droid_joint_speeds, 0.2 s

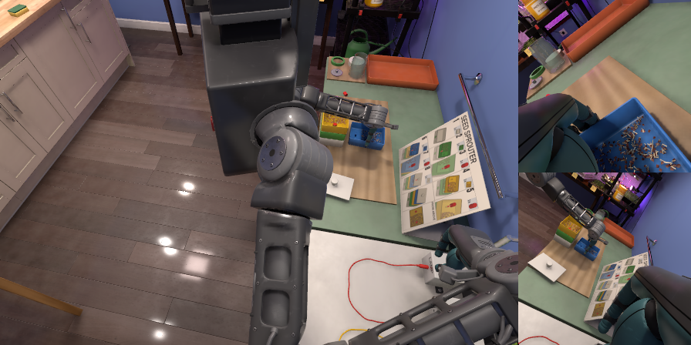R joints -43 59 58 129 106 -85 -45, 320 -399 1197, 0 0 -100, 48 88 0, 6, tips 15 32 125, 16 62 126, 6 43 74, -10 40 66. L joints 20 13 -29 66 -17 -78 93, 558 285 805, 0 -1 -100, -43 -90 0, 96, tips 15 18 120, 21 -109 122, 4 -106 125, -13 -105 121. Torso joints 671. Base. Camera -62 -536 1775, 8 58 -81, 99 -16 -2

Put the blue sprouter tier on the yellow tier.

[0.00, 0.00, -0.01, 0.00, 0.00, 0.01, 0.00, 0.93, 0.000, 0.000, 0.000, 0.000, 0.000, 0.000, 0.000, 0.000, 0.000, 0.000, 0.000, 0.000, 0.00, 0.00, 0.00, 0.00, 0.00, 0.00, 0.00, 0.04, 0.000, -0.047, 0.007, 0.000, 0.040, 0.006, 0.000, 0.022, -0.002, 0.004, 0.022, 0.007, 0.000, 0.000, 0.000, 0.00]
